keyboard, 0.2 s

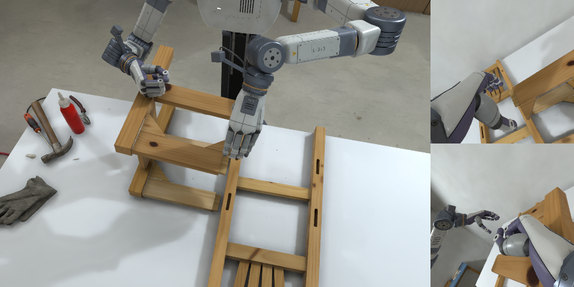R -113 712 683, 99 1 -11, -11 -1 -99, 0, tips 35 65 102, 21 42 63, 5 40 64, -10 38 59, -22 37 54. L 46 722 501, -15 99 5, 22 -2 98, 84, tips 15 3 124, 21 -96 125, 4 -97 126, -13 -97 121, -27 -94 107. Base. Camera 1887, 0 83 55, 100 0 0

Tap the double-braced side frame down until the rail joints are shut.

L> x1
